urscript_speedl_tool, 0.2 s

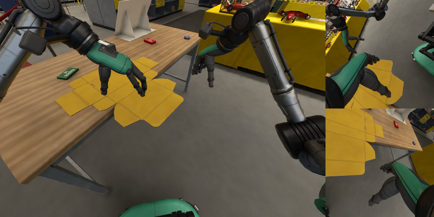R 167 268 400, 5 99 -17, -31 17 94, 96, tips 15 -12 123, 21 106 124, 4 106 125, -13 107 122, -28 104 102. L -113 246 277, -2 100 0, -100 -2 -5, 96, tips 15 12 123, 21 -106 124, 4 -106 125, -13 -107 122, -28 -104 102. Base. Head -9 35. Camera 1192, 3 76 65, 100 -3 0

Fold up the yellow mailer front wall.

speedl(in_tool([0.000, 0.000, 0.000, 0.00, 0.00, 0.00]), a=5) # right
rq_move(0) # right
set_thumb([0.000, 0.000, 0.000]) # right
set_index([0.000, 0.000, 0.000]) # right
set_middle([0.000, 0.000, 0.000]) # right
set_ring([0.000, 0.000, 0.000]) # right
set_little([0.000, 0.000, 0.000]) # right
speedl(in_tool([0.000, 0.000, 0.000, 0.00, 0.00, 0.00]), a=5) # left
rq_move(0) # left
set_thumb([0.000, 0.000, 0.000]) # left
set_index([0.000, 0.000, 0.000]) # left
set_middle([0.000, 0.000, 0.000]) # left
set_ring([0.000, 0.000, 0.000]) # left
set_little([0.000, 0.000, 0.000]) # left
set_base([0.116, -0.144, 0.22])
set_head([0.00, 0.00])
